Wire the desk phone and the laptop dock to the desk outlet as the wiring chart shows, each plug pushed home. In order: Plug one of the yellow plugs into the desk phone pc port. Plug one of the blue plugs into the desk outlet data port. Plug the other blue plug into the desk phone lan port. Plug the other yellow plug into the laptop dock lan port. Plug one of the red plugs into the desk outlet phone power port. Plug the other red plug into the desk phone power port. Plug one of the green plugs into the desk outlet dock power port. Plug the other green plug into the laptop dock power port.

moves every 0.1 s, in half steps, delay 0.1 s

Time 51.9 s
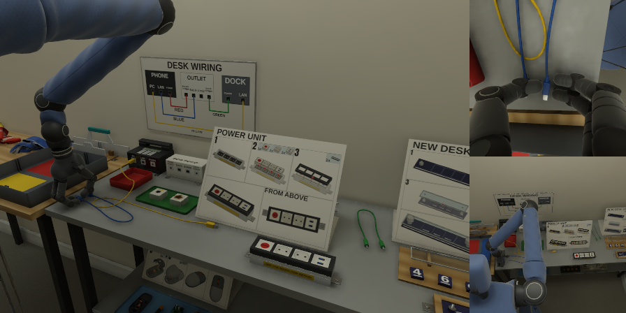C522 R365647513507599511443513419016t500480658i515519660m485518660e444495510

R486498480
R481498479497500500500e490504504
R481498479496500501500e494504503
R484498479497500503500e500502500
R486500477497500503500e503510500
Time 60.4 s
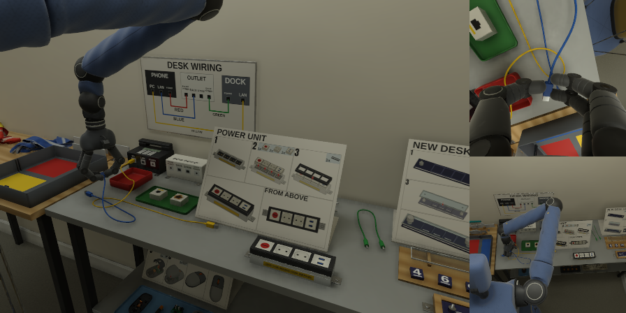C522 R392626515498600500418498443006t500486658i515514659m485515660e479485487

R594492527499534501500e563494436
R592494535500536500500e553498443
R588498542499536499500
R582502547500536500500
R577504553501536499500
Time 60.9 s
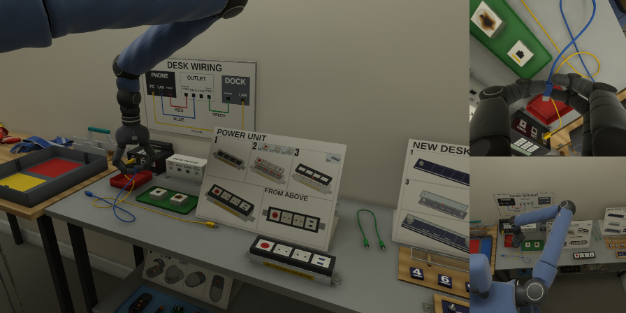C522 R417625524497600499404497474006t500486658i515514659m485515660e494483472

R571508553501536499500e515514481
R560512550500536500500e513516487
R550516543500536500500e508522491
R540520534501536499500e508526494
R533526527501534499500e508530494
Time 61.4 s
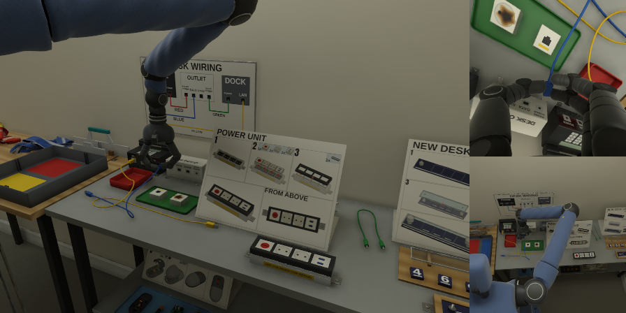C522 R435629537496600500400496508006t500486658i515514659m485515660e499487466

R530526529503532500500e503530497
R526536525501528501500e501538501
R519530524501518499500
R509524520501508499500
R500520508
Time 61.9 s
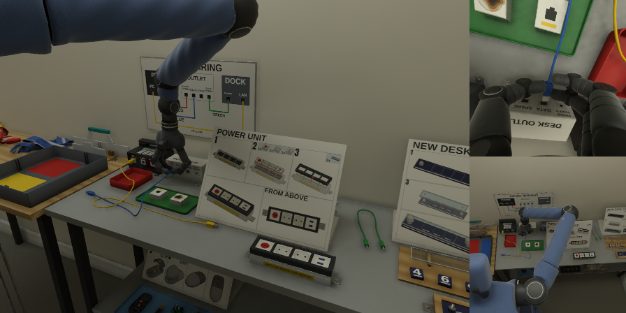C522 R442638544496600501405496531006t500486658i515514659m485515660e499494467

R499504504
hold
hold
R501498507500500506500
R506498514501498510500
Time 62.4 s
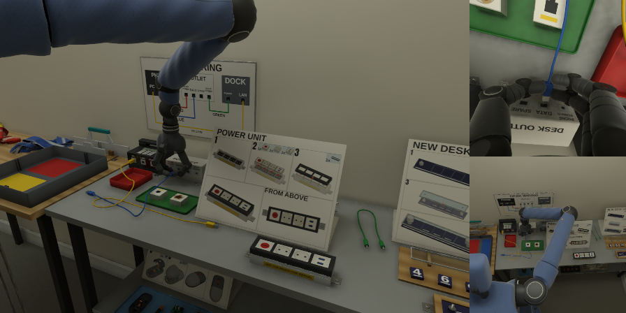C522 R443640546495600501405495531006t500486658i515514659m485515660e499497467

R506498511500498508500
R500498506500500506500
hold
R499498499
hold
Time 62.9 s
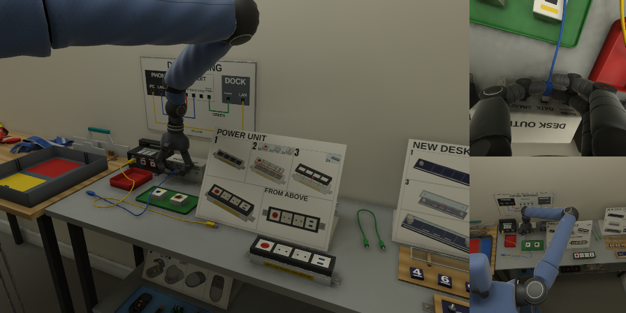C522 R443640548490599501405490531006t500486658i515514659m485515660e500498466

hold
hold
R500496500501500504500
R501496501501500507500
R503496503
R500496506
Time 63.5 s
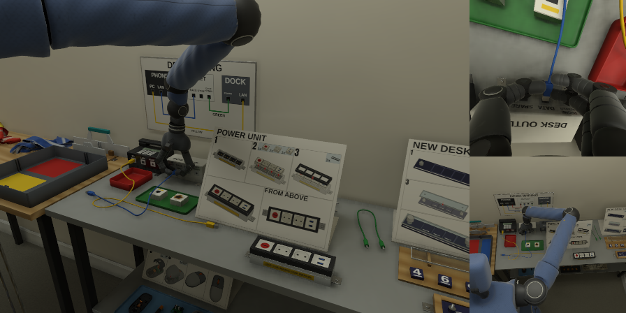C522 R444640548487599502406487531006t500486658i515514659m485515660e501499464

R499496507
R500496508500500500500
R500496506
hold
hold
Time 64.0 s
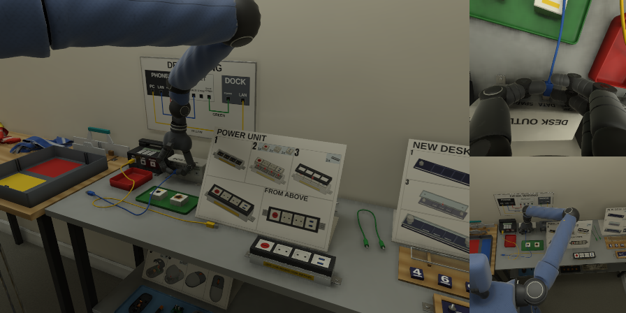C522 R445640549487599502406487531006t500486658i515514659m485515660e501499465

R500496503496500501500
R500494506494500503500
R501496510503500500500
R503498508511500494500
R504496510507500496500
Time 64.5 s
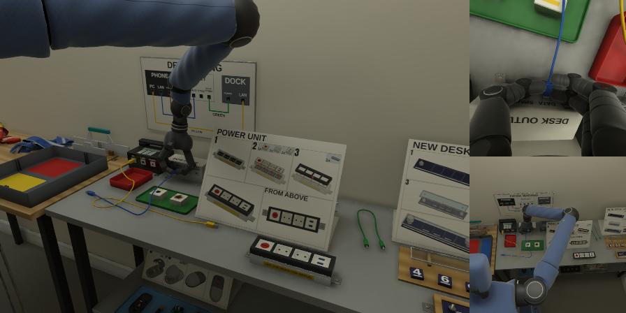C522 R445640550486599502406486530006t500486658i515514659m485515660e500499465

R504496513499500501500
R504496516
R504494516
hold
R504496513499500501500
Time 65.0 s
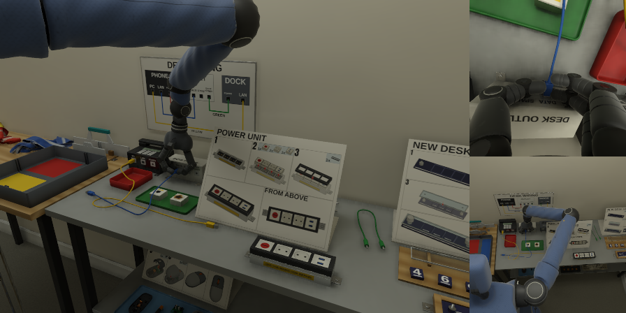C522 R445640551487599503406487531006t500486658i515514659m485515660e500500465

hold
hold
R500494506e496494507
R499494499
R499496499t500508495i500494496m500491495
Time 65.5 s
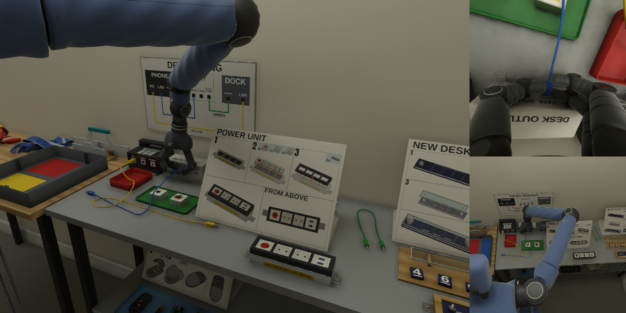C522 R445640551487599503406487531006t500486658i515514659m485515660e500499465

Rt500500499i500500499m500498498
Rt500495501i500504501m500503500
R497496500t500494501i500505501m500503500
Rt500494501i500505501m500503500
Ri500502501
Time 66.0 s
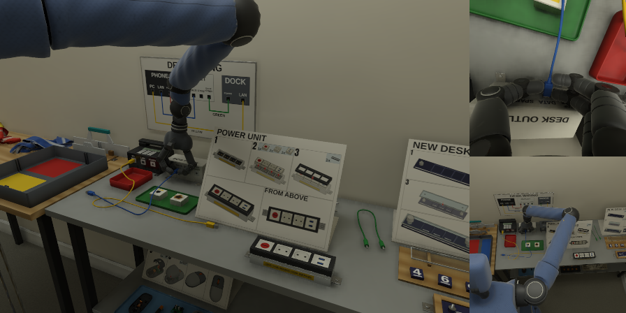C522 R445640551487599503406486531014t500481658i515517660m485518660e501499465

Rm500502500
R499496499
R496496493i500500499
R494496489t500504500i500495499m500496500
R494498492t500506500i500494500m500495500
R496498496i500495500m500495500
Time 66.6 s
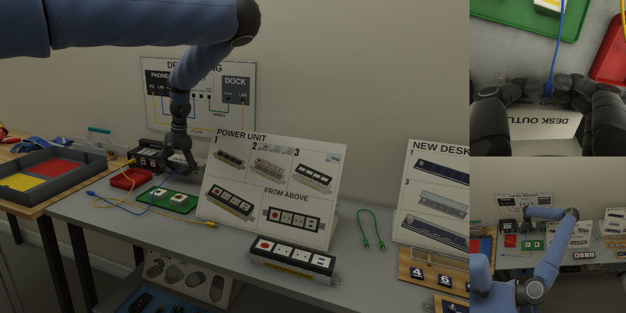C522 R445640549486599502406486531017t500479659i515518660m485519660e501499464

Rt500504500i500495500m500501500
Rt500498500i500495500m500501500
Ri500495500
Ri500494499
Ri500494499
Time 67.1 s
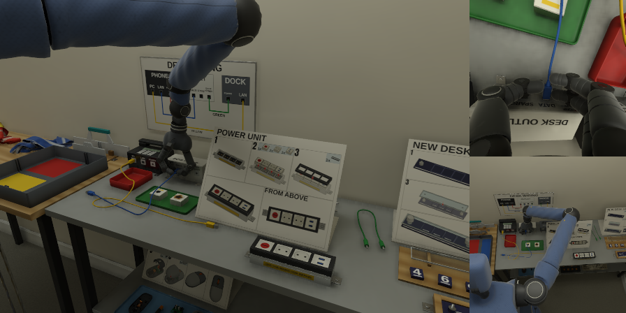C522 R444640549486599502406486531010t500482659i515511661m485517661e501499464

Rt500504499i500497498m500497499
Rt500508496i500495496m500494497
Rt500508496i500495496m500494497
Rt500508496i500494496m500495497
Rt500508496i500493496m500494497
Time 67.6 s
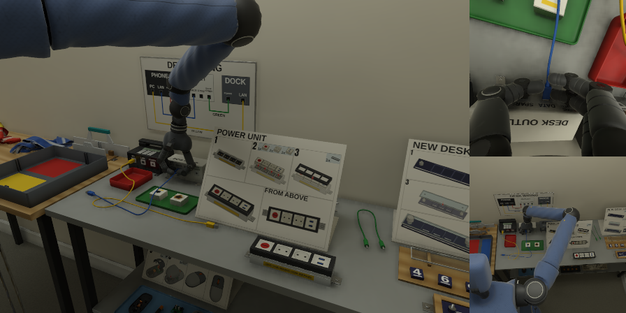C522 R444640549486599502406486531006t500483658i515509660m485515659e501499464

Rt500510495i500492495m500493497
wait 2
Ri500491496m500492497
hold
R497494500
hold
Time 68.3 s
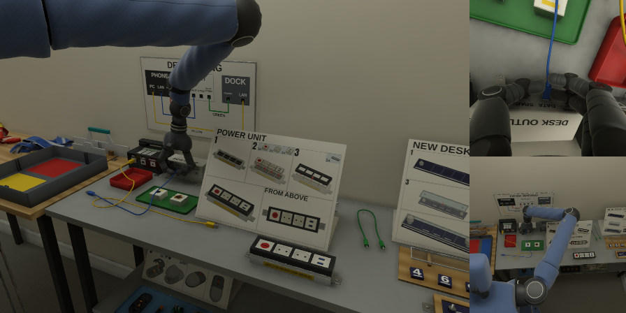C522 R444640549486599502406486531005t500484658i515509660m485515660e501499464

hold
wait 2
R500496503
R501496507
R503496511t500511494i500490495m500491496
R504496516t500512493i500489494m500490495
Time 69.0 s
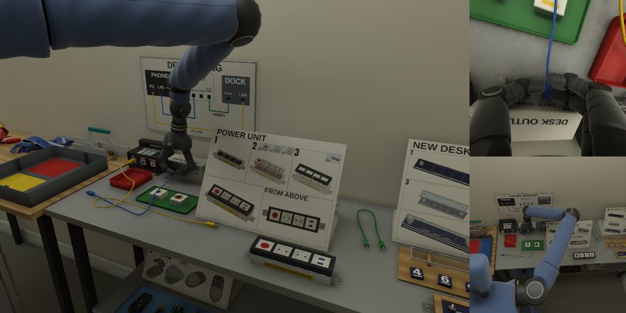C522 R445640549486599502406486531005t500484658i515509661m485515660e501499464

Rt500513492i500488493m500489494
Rt500514492
Rm500489494
Ri500487493
hold
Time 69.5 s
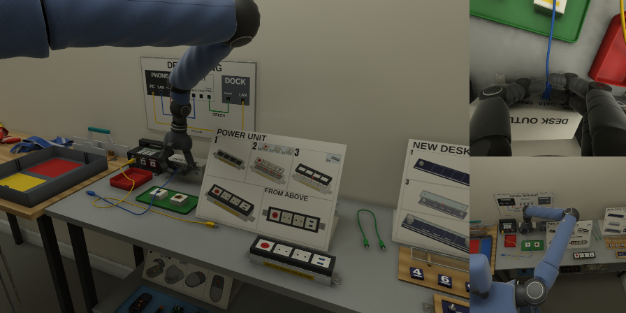C522 R445640550486599502406486531004t500485658i515509661m485514660e500499465

hold
hold
R500496506500506500500
R497494503499512499500
R499494504493508501500
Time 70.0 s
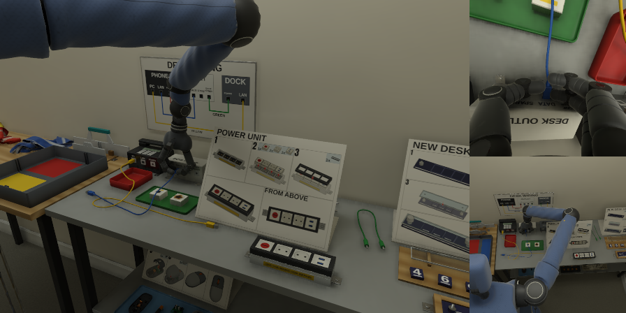C522 R445640550486599502407486534004t500485658i515509661m485515660e501499465

R501494507492502503500
R501496507501500499500
R503498508514500494500
R504496510510502496500
R506494511500502500500
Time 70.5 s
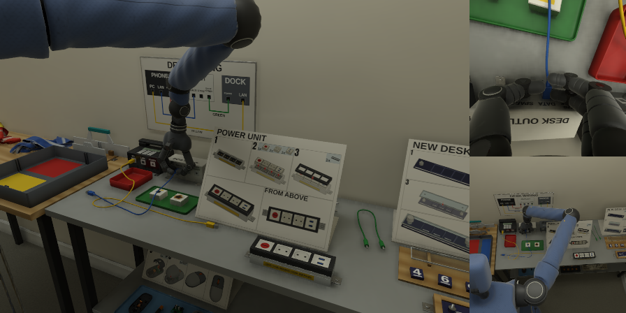C522 R445640550487599505407486535004t500485658i515509661m485515660e501500464

R503494514496500501500
hold
hold
hold
hold
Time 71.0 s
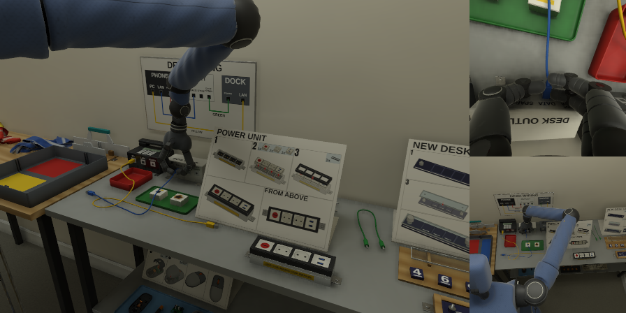C522 R444640550486599503408486536004t500485658i515509661m485515660e501500465

hold
R500496506e497496506
R499496501
R499496499
R497496497
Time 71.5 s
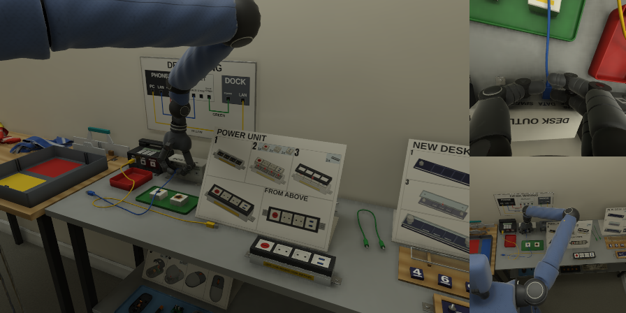C522 R444640550487599503408486536004t500485658i515509661m485515660e501499465

hold
hold
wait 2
R497496500t500512493i500489494m500490495
R499496501t500510495i500490495m500491496
Rt500507496i500495496m500494497
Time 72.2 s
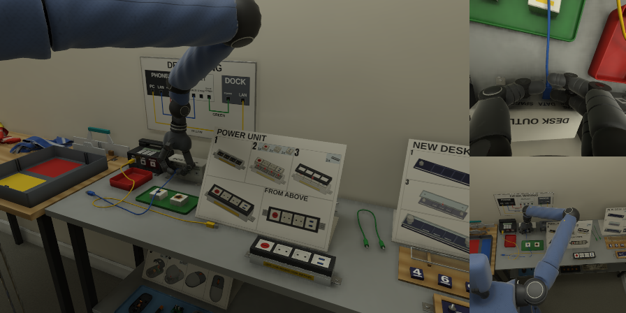C522 R444640550486599503408486536005t500484659i515509661m485515660e501499465

Rt500501498i500503498m500500498
Rt500496500i500509499m500503499
Rt500496500i500509499m500503499
Rt500496500i500508500m500503500
Ri500503500m500502500
Rt500499500m500501500
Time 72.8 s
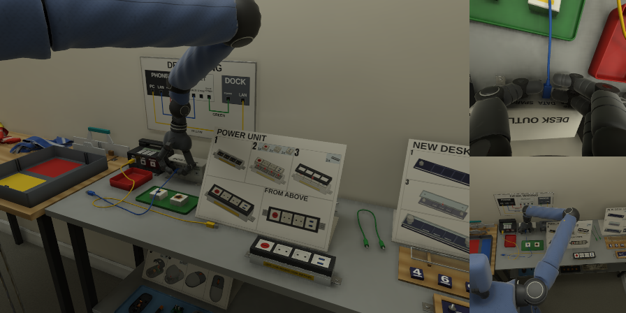C522 R444640550487599503408487536016t500480658i515519660m485519660e501499465

hold
hold
R499496499t500501500
R496484496
R494472494
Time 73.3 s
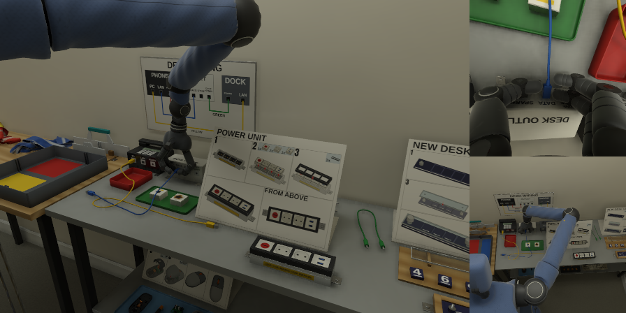C522 R445639550487599503408487536017t500479658i515519660m485519660e501499465

R494468492499500496500
R493468490499500490500
R491470492499500490500
R491472492499500490500
R494482494499500493500
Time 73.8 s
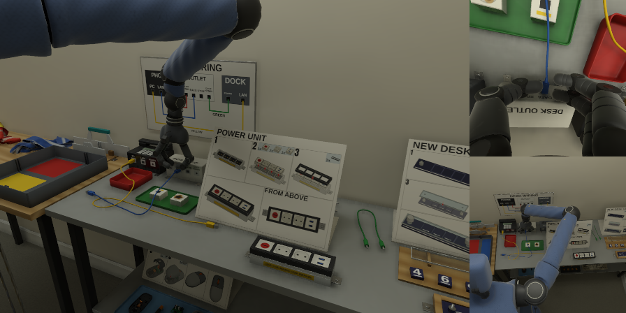C522 R444632548491600502407491536016t500480658i515519660m485519660e501494465

R496490496
R497496497499500499500
R499496499
hold
hold
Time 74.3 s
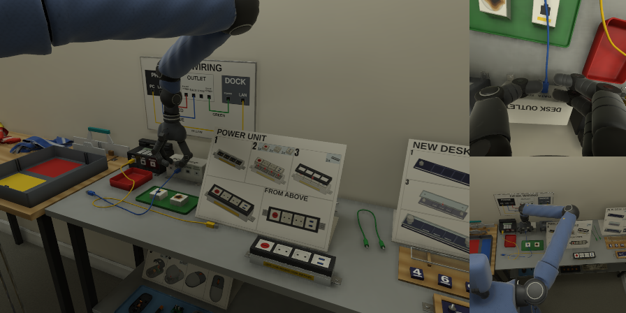C522 R443630547495600501407495536016t500480658i515519660m485519660e500492466

R470500490500488500500e492494511
R443504481500476500500
R426506475500468497500
R422508471500464497500
R426508472500464497500
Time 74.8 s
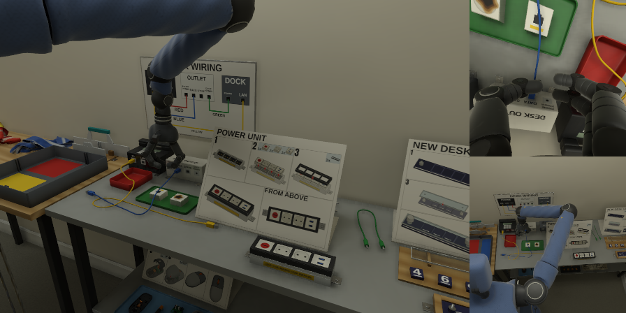C522 R433631544495600501403495522016t500480658i515519660m485519660e496491470

R432506475499464499500
R436504476499464499500
R439502479500464500500e469496531
R443502481500464500500
R446500481501464499500
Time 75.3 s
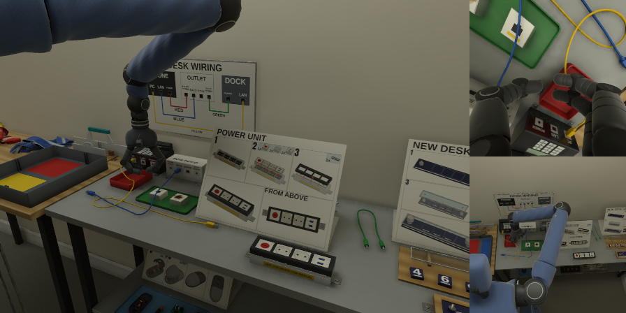C522 R416633538497600499401497488016t500480658i515519660m485519660e489490479

R446502481501464499500
R446502481500464500500
R445502479500464500500
R443502481501464499500e463496531
R439504479501464499500e456496536
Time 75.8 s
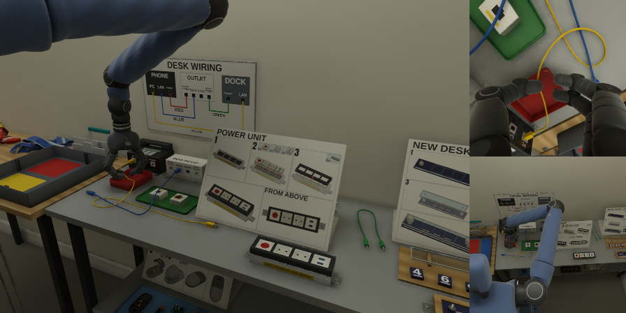C522 R402634533498600499411498455016t500480658i515519660m485519660e481490486

R436506476501464499500
R435510475501464499500
R432510475501466499500
R432512475500470500500
R438512478500472500500
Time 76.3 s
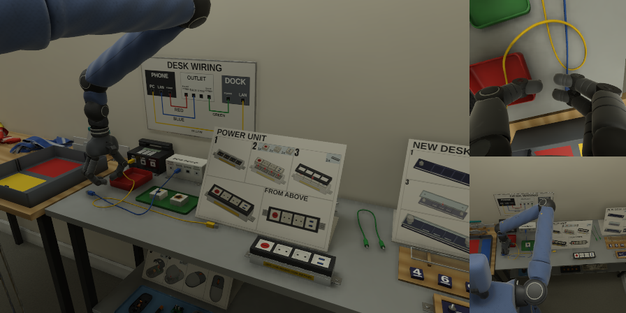C522 R385637527500600500431500428016t500480658i515519660m485519660e469490496

R449510481500478500500e461506526
R460506486501484499500e469502520
R474502492500490500500
R487500496500496500500
hold
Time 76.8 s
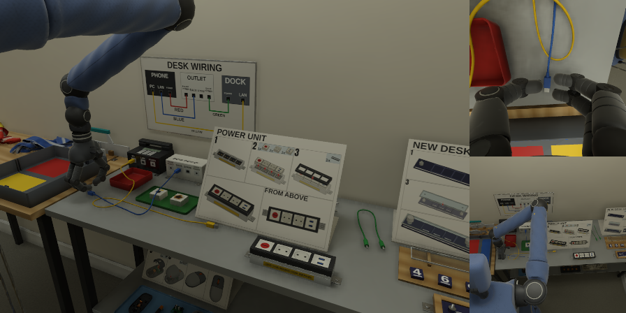C522 R373640523500600500445500416016t500480658i515519660m485519660e459491502

hold
hold
R501514499497498497500
R506530497496498493500t500499500
R503532497496498493500
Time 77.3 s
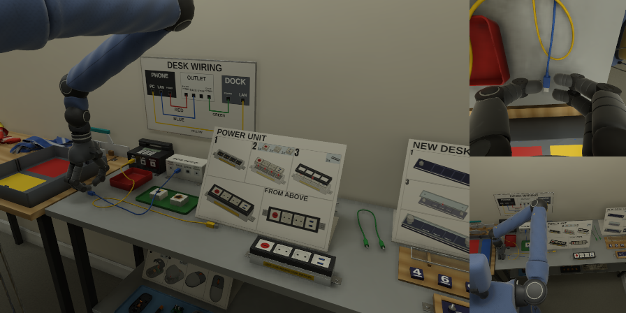C522 R373641523501600499446500416016t500480658i515519660m485519660e458492503

R501526499
R500520497500500497500
R499514499
R497508500
hold
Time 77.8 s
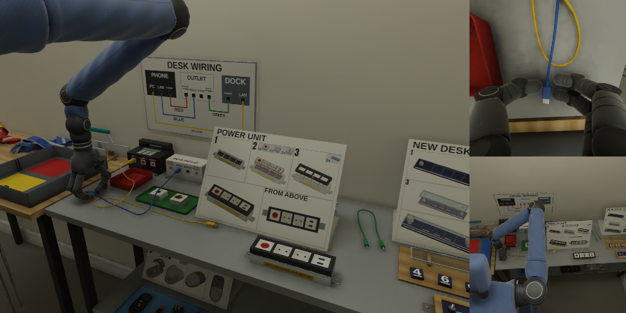C522 R374648522504600497447500415017t500479659i515519660m485519660e455498505

Rm500500501
R499498499t500504500i500496501m500497501
Rt500505500m500496501
Ri500495500m500496500
Rt500504500i500495500m500495500
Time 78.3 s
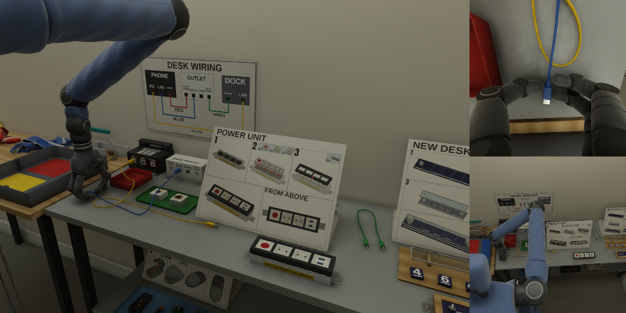C522 R374648522504600497447500415012t500482659i515516660m485517660e455498505

Rt500498500i500495500m500501500
Ri500495500m500501500
Ri500494499
Ri500494499
Ri500494499
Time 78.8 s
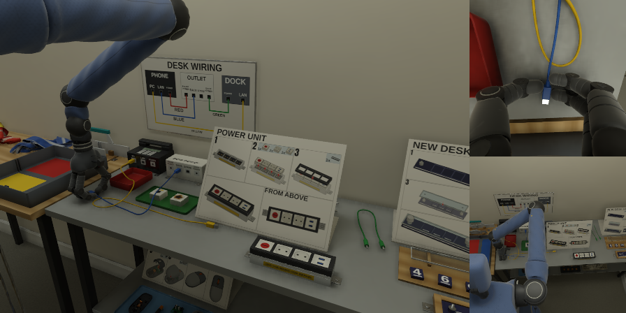C522 R374648522504600497447500415010t500481659i515511661m485516660e455498505

Rt500501500i500499499
Rt500503499i500498498m500499500
Rt500505498m500497499
Ri500497498
R497494500
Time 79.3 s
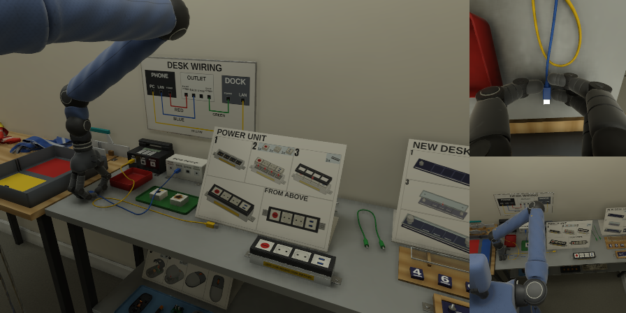C522 R374648522504600497447500415008t500482658i515509661m485516660e455498505

R497488500
R499484499
R499480499
R497480500
R497482500e501486499
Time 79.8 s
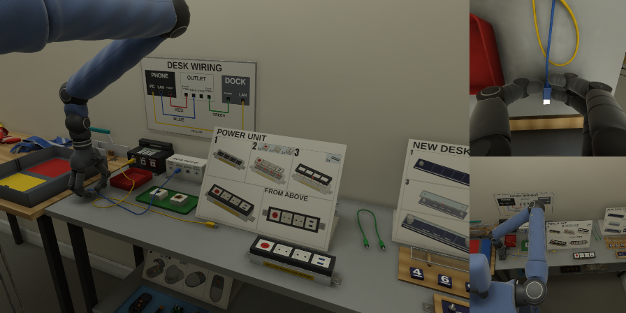C522 R374646522504600497447500415008t500482658i515509661m485516660e455496505

R499488499e501490499
R497492497e500494500
hold
hold
hold
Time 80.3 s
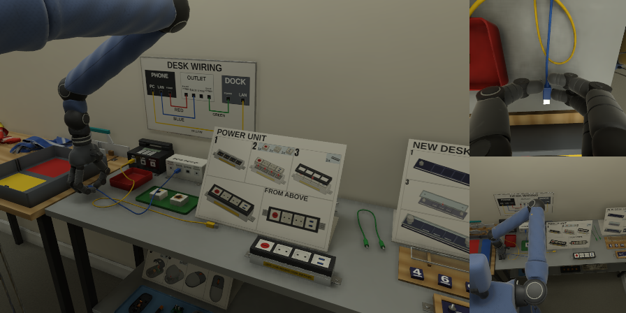C522 R374643522504600497447500415008t500482658i515509661m485516660e455493505

hold
R509474514499514501500t500505498i500496498m500497499
R519454530499528501500t500509496i500492496m500493497
R524444538499534501500t500513493i500488493m500489495
R524448538497536503500t500513493
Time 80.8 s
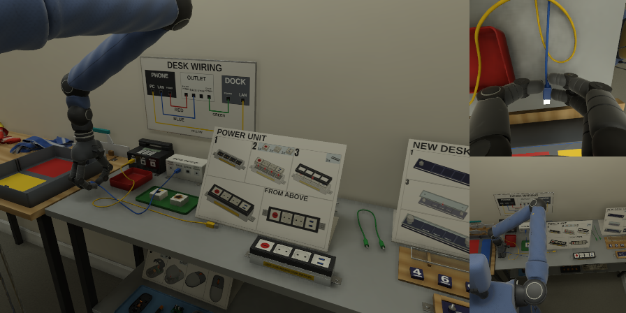C522 R376638525503600497438499421007t500483658i515509661m485516660e458490503

R520456537497536503500t500513493i500488493m500489495
R520466534499536501500
R519476532499538501500e524496484
R517482528500538503500e520500486
R516488527500536503500
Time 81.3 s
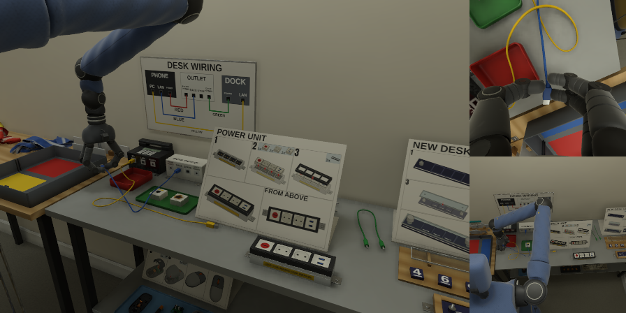C522 R382628535499600494415496447005t500484658i515508660m485515660e466486498

R516492527500536503500
R517496525500536503500
R516496524500536503500
R514498525500536503500
R514500525501536501500
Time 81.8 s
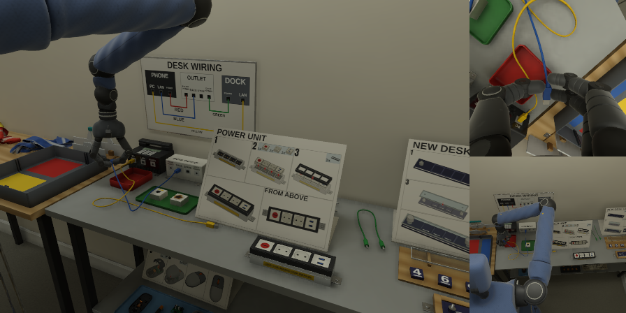C522 R387627542494600495403493479005t500484658i515508660m485515660e472489494

R516502527503536503500
R516504527503536503500e518516487
R517508528501536504500
R520510531501536501500
R521516532501536501500
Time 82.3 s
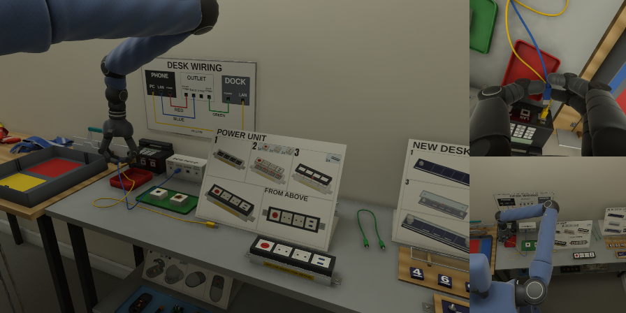C522 R392628550490600498401491513005t500484658i515508660m485515660e476494491

R523518537503536503500
R523528537503534503500
R522530538503528503500
R516530532503518500500
R510528521e492516506
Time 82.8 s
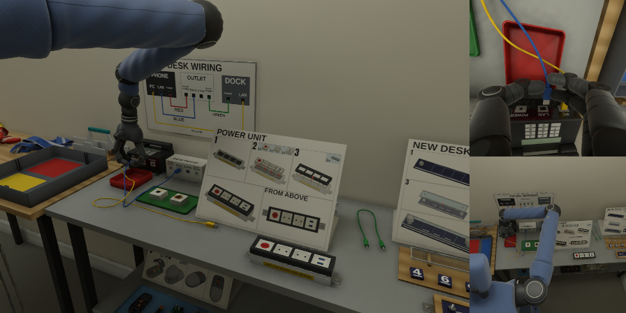C522 R399635560488599502410488542005t500484658i515508660m485515660e478503489

R503518511e493508504
hold
hold
R497498497500500500500
hold
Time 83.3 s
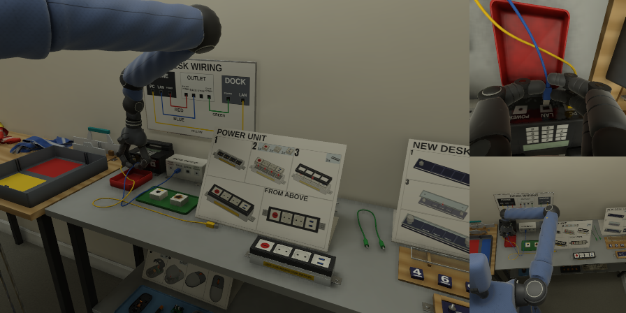C522 R401639563489599504412488545005t500484658i515508660m485515660e477505489

R497498500
hold
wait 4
R501500504500496500500
R504500510497494500500
R503500511
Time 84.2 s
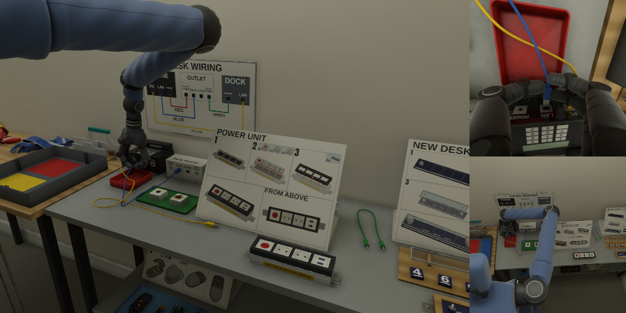C522 R401640564488599504411488544005t500484658i515508660m485515660e477505490

R500498506500498500500
hold
hold
hold
hold
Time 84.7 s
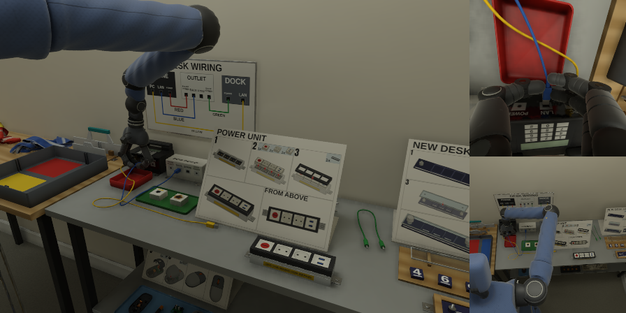C522 R402640565488599503410488542005t500484658i515508660m485515660e476505490

hold
R499500501504496510500
R501500504507494518500
R506498506506496514500
R503496508
R500496508
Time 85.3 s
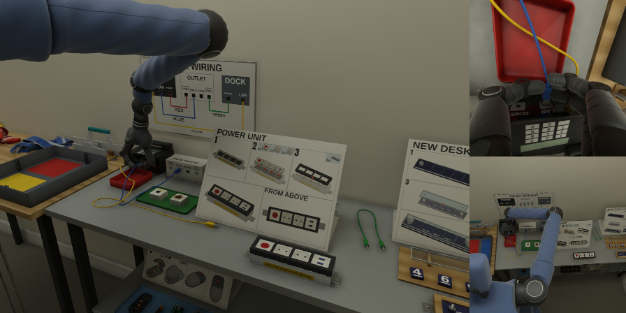C522 R402640567479598506410478539005t500484658i515508660m485515660e481508486

R499498507
R500498506
hold
hold
hold
R501496504497500503500
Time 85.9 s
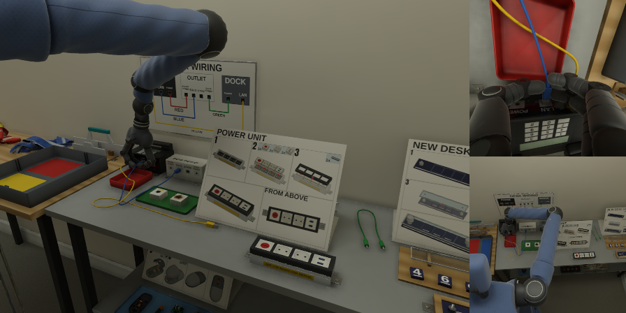C522 R402640567479598506411478539005t500484658i515508661m485515660e481508486

R501494507494500503500
R504498510501502499500
R504500510511500494500
R504498510507500496500
R506496511499500501500
